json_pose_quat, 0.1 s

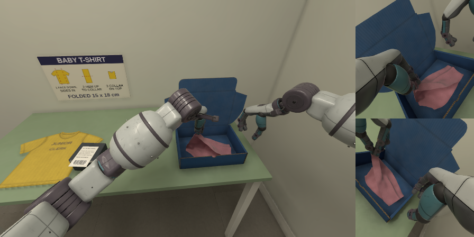R 747 -379 927, -2 5 -100, 94 35 0, 48, tips 21 23 153, 31 93 155, 5 90 155. L 768 -153 935, 11 -10 -99, -91 40 -14, 0, tips 19 -51 153, 31 -59 154, 7 -62 155. Base. Head -5 35. Camera 232 -8 1381, 82 -7 -57, -9 -100 0
{"right": {"position": [0.747, -0.379, 0.927], "rotation": [0.024, -0.570, -0.821, -0.014], "gripper": 0.048, "thumb": [0.021, 0.023, 0.153], "index": [0.031, 0.093, 0.155], "middle": [0.005, 0.090, 0.155]}, "left": {"position": [0.768, -0.153, 0.935], "rotation": [0.017, -0.545, 0.835, -0.071], "gripper": 0.000, "thumb": [0.019, -0.051, 0.153], "index": [0.031, -0.059, 0.154], "middle": [0.007, -0.062, 0.155]}, "base": [0.000, 0.000, 0.000], "head": [-0.088, 0.609]}

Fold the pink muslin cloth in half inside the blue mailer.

{"right": {"position": [0.745, -0.382, 0.931], "rotation": [0.040, -0.570, -0.820, -0.026], "gripper": 0.050, "index": [0.030, 0.094, 0.155], "middle": [0.005, 0.093, 0.155]}, "left": {"position": [0.766, -0.156, 0.960], "rotation": [0.015, -0.548, 0.831, -0.096], "thumb": [0.025, -0.080, 0.140], "index": [0.028, -0.041, 0.145], "middle": [0.007, -0.051, 0.149]}}
